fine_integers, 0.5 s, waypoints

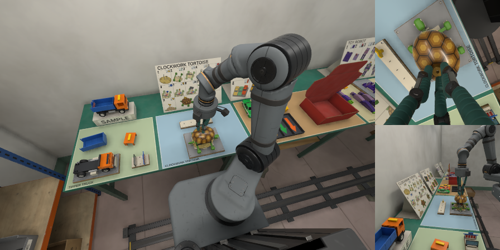R 401 -17 150, 0 1 -100, -98 -20 0, 19. Base. Head -13 54. Camera 10 151 768, 57 -14 -81, -23 -97 0
40056,-1691,15046,-24273,19877,49,1861,0,0,0,-2350,9503

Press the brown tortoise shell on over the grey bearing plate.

40056,-1691,12646,-24295,19901,16,911,0,-24,0,-2343,9504
